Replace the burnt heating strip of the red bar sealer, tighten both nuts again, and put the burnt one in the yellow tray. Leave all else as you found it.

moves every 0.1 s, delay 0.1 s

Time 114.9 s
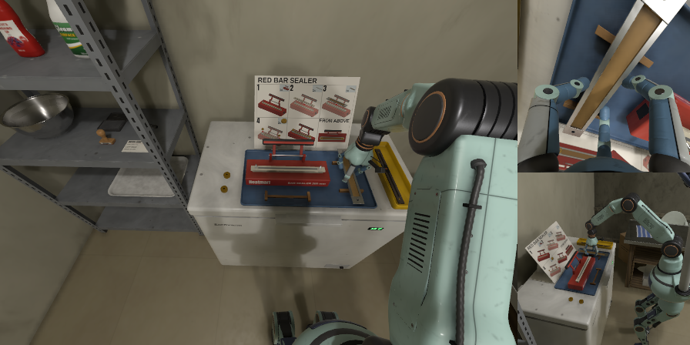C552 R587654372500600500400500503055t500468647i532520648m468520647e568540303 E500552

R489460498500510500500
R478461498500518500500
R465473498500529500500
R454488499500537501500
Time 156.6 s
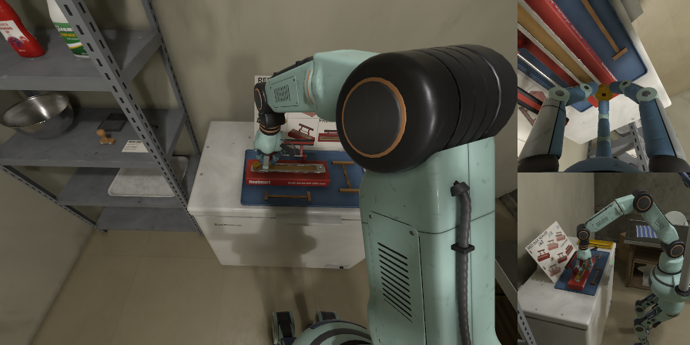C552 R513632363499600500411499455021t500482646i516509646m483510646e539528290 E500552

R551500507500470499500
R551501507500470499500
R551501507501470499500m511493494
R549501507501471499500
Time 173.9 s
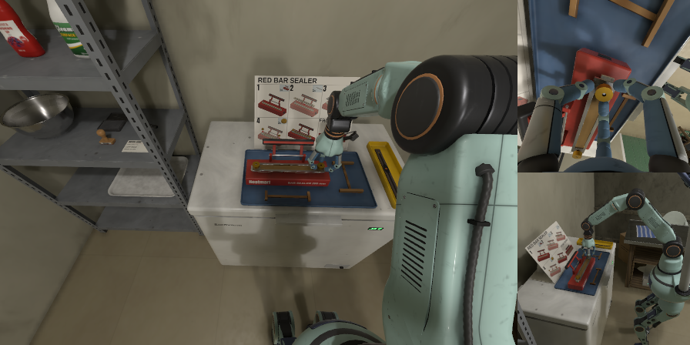C552 R557643370500600500479500402033t500475646i521512646m478512646e555532297 E500552

R500500500500504500500t500504500
R500500500500507500500t500504500i497498500m501499500
R500500500500516500500t500504500i497498500m499500500
R500500500500528500500t500504500i497498500
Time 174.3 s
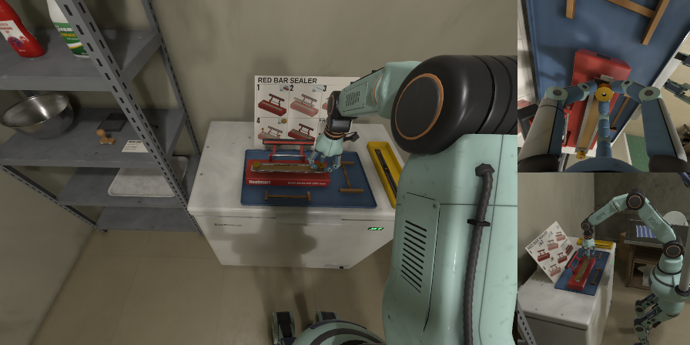C552 R557643370500600500470500405025t500481646i518510646m481511647e555532297 E500552

R500500500500541500500t500501499i499500499m502499499
R500500500500550500500t500504498i494498498m507496498
R499500500500553501500t500507496i490496495m511494495
R499500500500553501500t500507497i488495494m511493495
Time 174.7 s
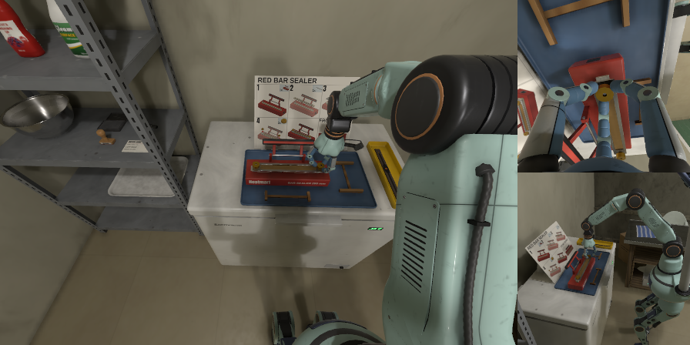C552 R557643370500600500418500442023t500482646i518509646m482511646e555532297 E500552

R500500500500554500500t500508497i486496494
R500499501500555500500
R499499501500554501500
R499500501500553501500
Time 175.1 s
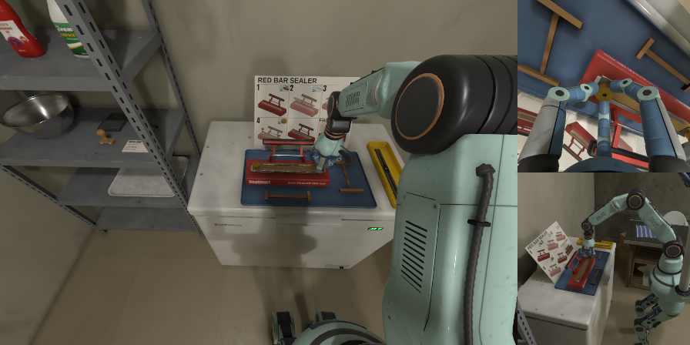C552 R557643370500600500402500520021t500483646i518508646m483510646e555532297 E500552

R500500501500554500500
R500499502500554500500
R500499502500555501500
R500500502501554501500
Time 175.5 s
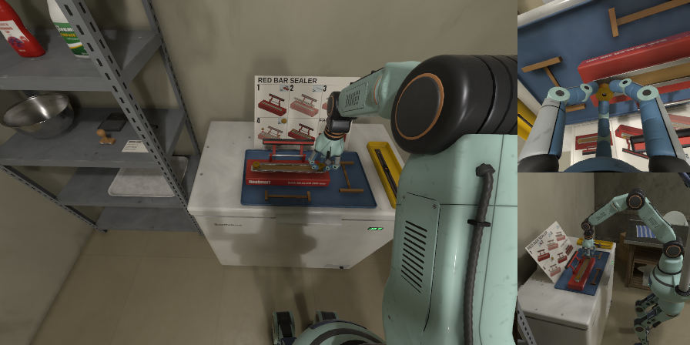C552 R557643370500600500447500585021t500482646i517508646m483510646e555532297 E500552

R501500502501554500500t500508496i486498494
R501499502500553500500
R501499502500554501500
R501500502500555501500
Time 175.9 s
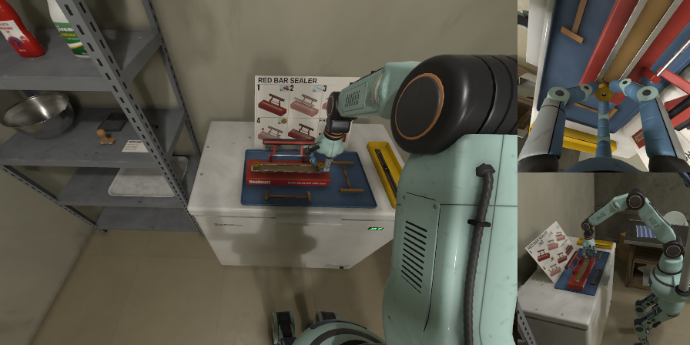C552 R557643370500600500526500597021t500482646i517508646m483509646e555532297 E500552

R502500501500554500500
R502499501500554500500
R502499501501553500500
R502500501501554500500
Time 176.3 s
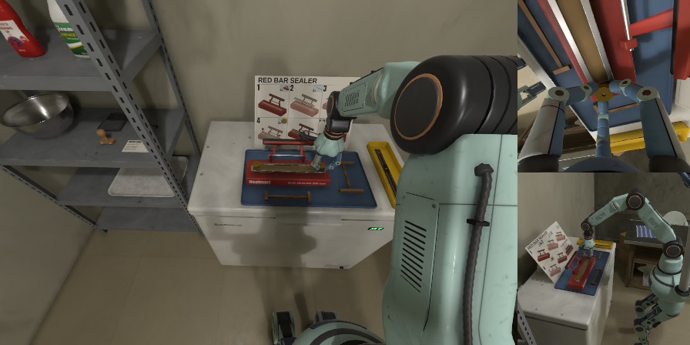C552 R557643370500600500588500547021t500482646i517508646m482509646e555532297 E500552

R502500500500554500500
R502499500500554501500
R501499500500554501500
R501500500500554500500
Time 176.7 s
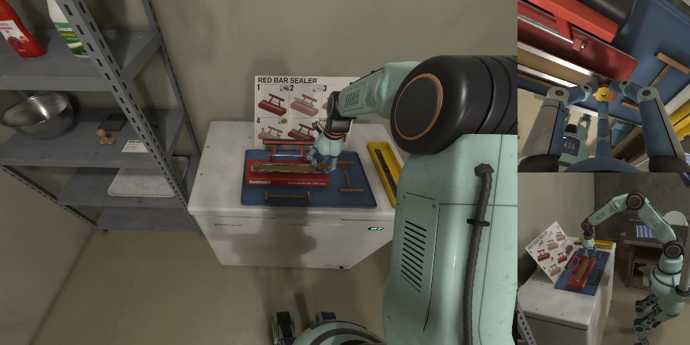C552 R557643370499600500595501468021t500482646i516508646m482509646e555532297 E500552

R501500499500554500500
R501499499500553500500
R501499499500547500500
R500500499500539500500
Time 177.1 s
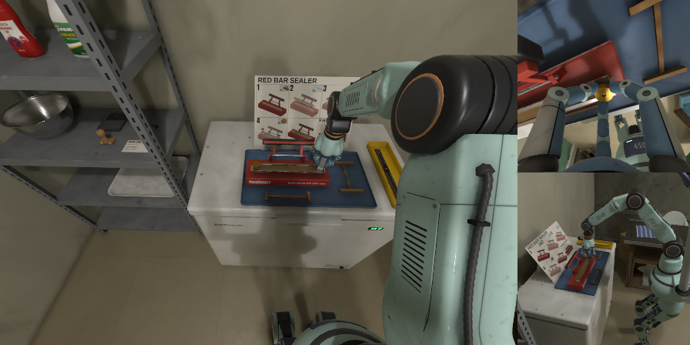C552 R557643370500600500543500410021t500482646i516509646m482509646e555532297 E500552

R500499499500524500500
R500499500i488497495m512495495
hold
Rt501506498i490498496m510496496
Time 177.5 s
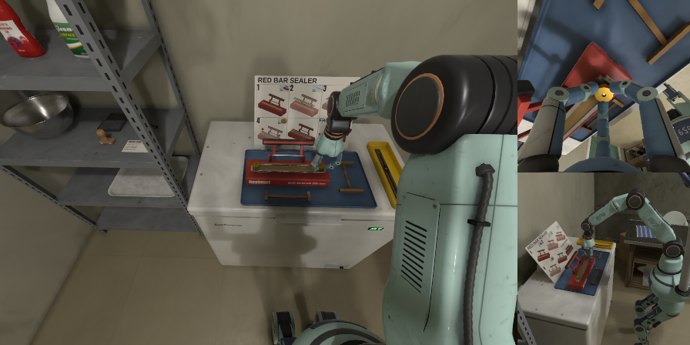C552 R557643370500600500515500401021t500483646i516509646m482509646e555532297 E500552

Rt501504498i491499496m508497496
hold
hold
R500499499i491498496
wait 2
R500499499500498500500t500502499i496499498m504499498
R500499499500494500500t500501500i499500500m500500501
R500499499500485500500t500498500i502501500m498501500
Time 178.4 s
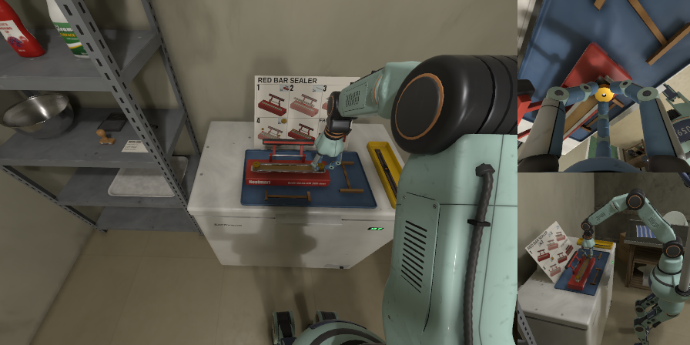C552 R557643370500600500518500402023t500482646i516509646m481509646e555532297 E500552

R499499499500474500500t500497500i503502500m497502500
R499499500500461500500
R500500500500452500500m500501500
R501500500500447499500t500498500i502501500
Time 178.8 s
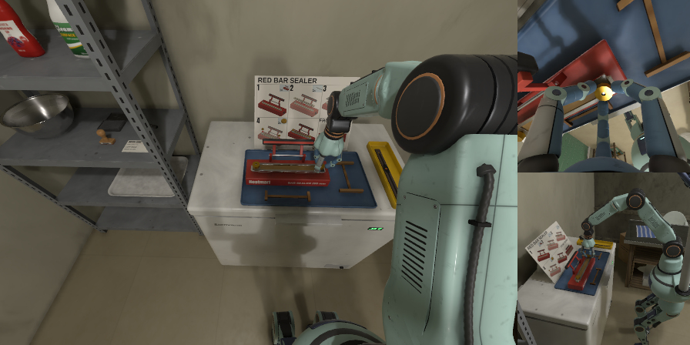C552 R557643370500600500560500420029t500479646i519511646m478511646e555532297 E500552

R500500500500445499500t500497500m500501500
R500500500500446500500i502501501
R500500500500447500500
R500500500500446499500t500499501
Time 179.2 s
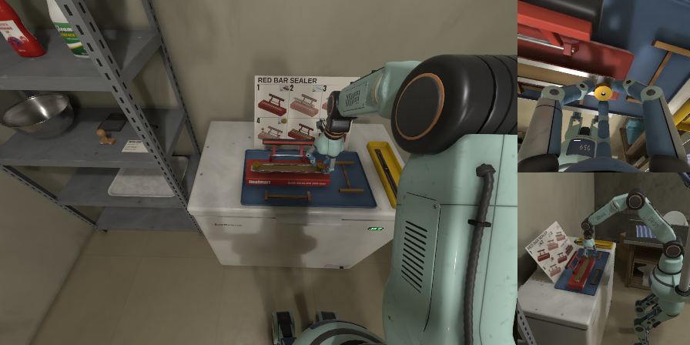C552 R557643370500600500599500489032t500476646i521512646m479512646e555532297 E500552

R500500500500445499500m500500501
R500500500500445500500
R500500500500447500500
R500500500500446500500
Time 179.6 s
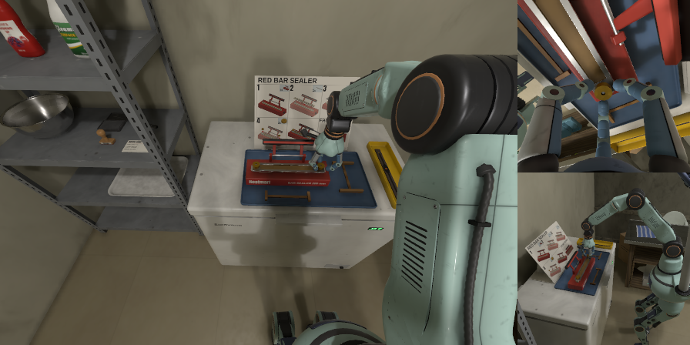C552 R557643370500600500575500566033t500475647i521512647m478512647e555532297 E500552

R500500500500446499500
R500500500500446499500
R500500500500447500500
R500500501500452500500
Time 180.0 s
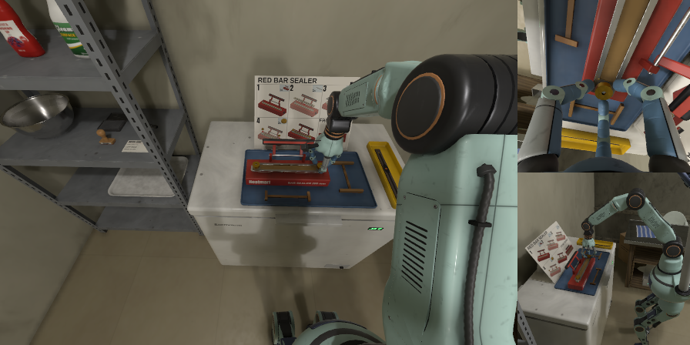C552 R557643370500600500503500600033t500475647i521512647m479512647e555532297 E500552

R500500500500460499500
R500500500500477499500
R500500500500492500500
hold
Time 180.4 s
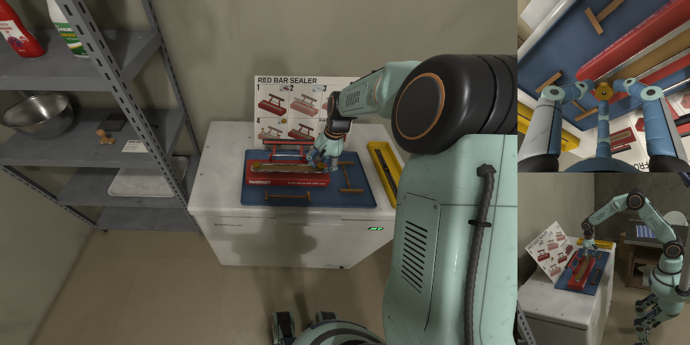C552 R557643370500600500457500590033t500475647i521512647m479512647e555532297 E500552

hold
hold
hold
R500500500500501500500t500506500i495497500m505497500
R500500500500502500500
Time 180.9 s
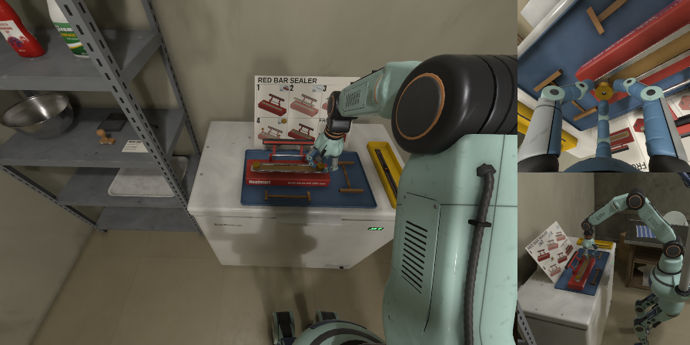C552 R557643370500600500457500590031t500476647i521512647m479512647e555532297 E500552

R500500500500502500500t500506500i495497500m505497500
R500500500500506500500t500501500i495497500m505497500
R500500500500521500500i499500499m505497499
R500501500500537500500t500508497i491495496m508495496
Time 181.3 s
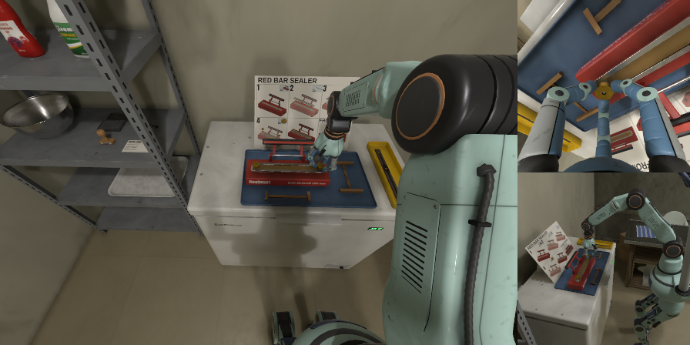C552 R557643370500600500472500596024t500479648i518510648m484509648e555532297 E500552

R500502500500544501500t500515493i483491490m515491490
R499502500500545501500t500520490i476488486m521488486
R500501500500546501500
R500500501500546500500
